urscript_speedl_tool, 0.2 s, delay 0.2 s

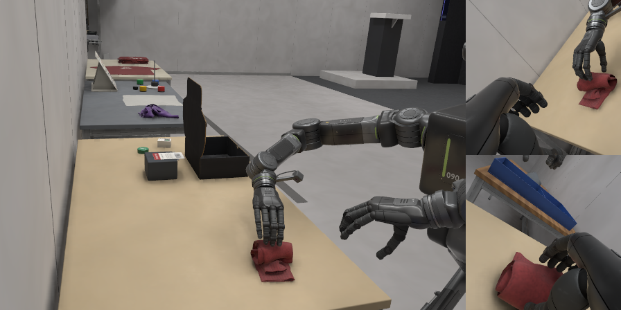R 135 536 972, 4 91 -42, 8 -42 -90, 60, tips 15 9 125, 21 84 126, 4 84 125, -13 85 121, -28 87 109. L 283 407 749, -35 92 19, 82 40 -42, 60, tips 15 -9 124, 21 -85 126, 4 -84 125, -12 -85 121, -27 -86 110. Base. Camera 594, 2 31 95, 100 -5 0

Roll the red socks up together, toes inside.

speedl(in_tool([0.004, -0.026, 0.023, 0.00, 0.00, 0.00]), a=5) # right
rq_move(108) # right
set_thumb([0.000, 0.018, 0.002]) # right
set_index([0.001, -0.015, 0.003]) # right
set_middle([0.000, -0.020, 0.001]) # right
set_ring([-0.001, -0.022, 0.000]) # right
set_little([-0.001, -0.020, 0.001]) # right
speedl(in_tool([0.000, 0.000, 0.000, 0.00, 0.00, 0.00]), a=5) # left
rq_move(96) # left
set_thumb([0.000, 0.000, 0.000]) # left
set_index([0.000, 0.000, 0.000]) # left
set_middle([0.000, 0.000, 0.000]) # left
set_ring([0.000, 0.000, 0.000]) # left
set_little([0.000, 0.000, 0.000]) # left
set_base([0.000, 0.000, 0.00])
